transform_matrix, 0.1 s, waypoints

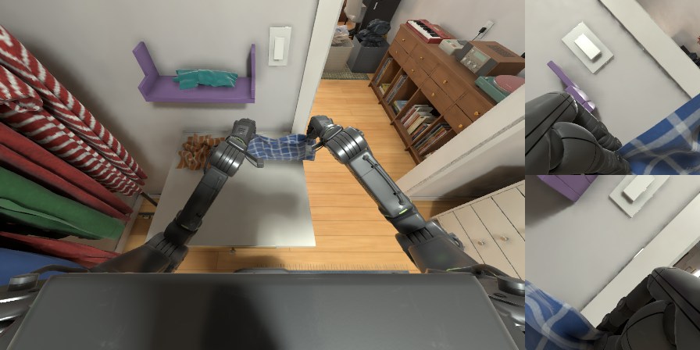R 569 -145 1038, 43 6 -90, 89 11 43, 0, tips 12 31 105, 18 41 105, 4 40 106, -11 38 102, -24 40 92. L 563 53 1038, 58 -14 -80, -78 19 -60, 0, tips 12 -34 106, 17 -44 106, 3 -40 107, -11 -38 102, -23 -40 92. Base. Head 0 57. Camera 123 26 1467, 54 -1 -84, 0 -100 2
right matrix: -0.127 0.894 0.431 0.569 0.992 0.113 0.057 -0.145 0.002 0.434 -0.901 1.038; gripper: 0.000; thumb: 0.012 0.031 0.105; index: 0.018 0.041 0.105; middle: 0.004 0.040 0.106; ring: -0.011 0.038 0.102; little: -0.024 0.040 0.092
left matrix: -0.232 -0.780 0.581 0.563 -0.973 0.188 -0.137 0.053 -0.002 -0.597 -0.802 1.038; gripper: 0.000; thumb: 0.012 -0.034 0.106; index: 0.017 -0.044 0.106; middle: 0.003 -0.040 0.107; ring: -0.011 -0.038 0.102; little: -0.023 -0.040 0.092
base: 0.000 0.000 0.000
head: 0.001 1.000

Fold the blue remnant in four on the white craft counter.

right matrix: -0.121 0.879 0.462 0.577 0.993 0.106 0.059 -0.160 0.003 0.466 -0.885 1.082; thumb: 0.014 0.047 0.100; index: 0.017 0.034 0.102; middle: 0.004 0.036 0.104; ring: -0.011 0.039 0.102; little: -0.023 0.041 0.092
left matrix: -0.250 -0.782 0.571 0.571 -0.968 0.203 -0.146 0.043 -0.002 -0.590 -0.808 1.083; thumb: 0.014 -0.052 0.100; index: 0.016 -0.032 0.102; middle: 0.004 -0.034 0.104; ring: -0.011 -0.039 0.102; little: -0.023 -0.041 0.092
head: 0.005 0.989
